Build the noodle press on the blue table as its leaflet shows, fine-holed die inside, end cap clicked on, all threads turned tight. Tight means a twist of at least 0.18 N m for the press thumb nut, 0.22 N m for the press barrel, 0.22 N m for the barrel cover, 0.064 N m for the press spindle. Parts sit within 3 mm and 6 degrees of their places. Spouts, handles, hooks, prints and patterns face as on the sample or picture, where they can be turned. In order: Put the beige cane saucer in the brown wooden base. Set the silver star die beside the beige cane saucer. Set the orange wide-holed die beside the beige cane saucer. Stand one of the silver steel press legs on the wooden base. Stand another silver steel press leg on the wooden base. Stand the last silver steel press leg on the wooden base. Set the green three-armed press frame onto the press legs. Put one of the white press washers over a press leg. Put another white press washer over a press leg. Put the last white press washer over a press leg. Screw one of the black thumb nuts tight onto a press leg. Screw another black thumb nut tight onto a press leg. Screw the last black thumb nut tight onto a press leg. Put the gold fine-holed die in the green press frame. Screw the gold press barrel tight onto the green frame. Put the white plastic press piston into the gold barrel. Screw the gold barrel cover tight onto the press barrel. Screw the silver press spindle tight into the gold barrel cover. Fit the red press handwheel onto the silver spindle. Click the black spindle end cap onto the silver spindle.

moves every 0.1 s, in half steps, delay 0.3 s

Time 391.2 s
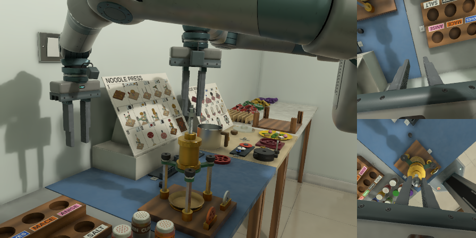C513 R511544444500600500600500500025e543485521 L433570447500600500443500418038e477478378

R501506498499658502500e502492501
R501506498499658502500
R501506498499658502500
R501506498500658500500
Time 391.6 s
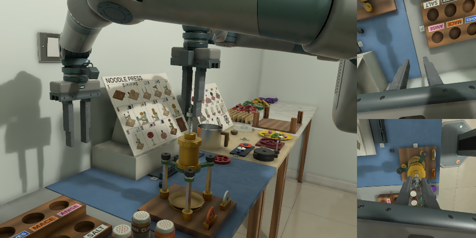C513 R511544443500600501567500426025e543483521 L433570447500600500443500418038e477478378

R502506501500658500500
R502506501500660500500
R502506501499660502500e504486505
R502506501500660500500
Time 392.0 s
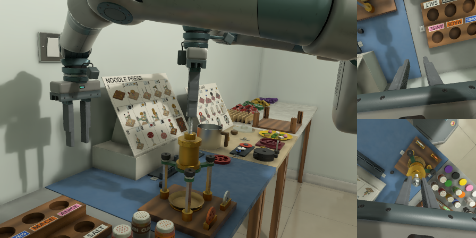C513 R511545443500600500491500400025e543481521 L433570447500600500443500418038e477478378

R502506501500658500500
R500506500500650500500
R502506501500612500500
R502506501500568500500
